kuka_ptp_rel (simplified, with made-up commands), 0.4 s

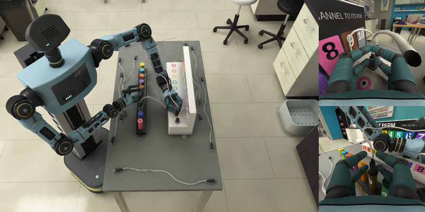R joints 24 0 -86 89 2 -4 114, 236 317 142, 9 99 -4, 100 -9 -2, 17, tips 19 -18 131, 19 16 131, -19 18 131, -19 -16 131. L joints 20 84 -69 99 60 43 97, 487 348 129, 87 -49 -7, -50 -87 -2, 0, tips 18 6 128, 19 -8 129, -19 -11 131, -19 13 130. Torso joints 732. Base. Camera 922 -341 1306, -37 45 -82, 78 63 0

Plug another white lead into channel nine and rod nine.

R: PTP_REL {A1 0.99, A2 0.30, A3 0.23, A4 2.31, A5 0.48, A6 -0.23, A7 -0.31}
R: GRIP(24.3)
R: SET_thumb({thumb_x 0.1, thumb_y 1.6, thumb_z -0.8})
R: SET_index({index_x 0.0, index_y -1.0, index_z 0.1})
R: SET_middle({middle_x 0.0, middle_y -1.2, middle_z -0.1})
R: SET_ring({ring_x 0.0, ring_y -0.1, ring_z -0.6})
L: PTP_REL {A1 -0.01, A2 -0.04, A3 0.00, A4 0.01, A5 0.04, A6 -0.02, A7 -0.10}
